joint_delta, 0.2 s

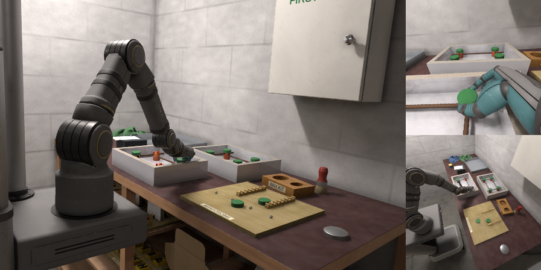R joints -34 32 -8 117 0 -27 66, 531 266 881, 27 71 -66, 94 -34 2, 21, tips 15 16 105, 13 60 106, 6 38 52. Torso joints 512. Camera -231 -779 1199, 63 76 -17, 78 -63 6

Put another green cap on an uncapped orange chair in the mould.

R500501500500500499500501t500499500i500501500m500500500
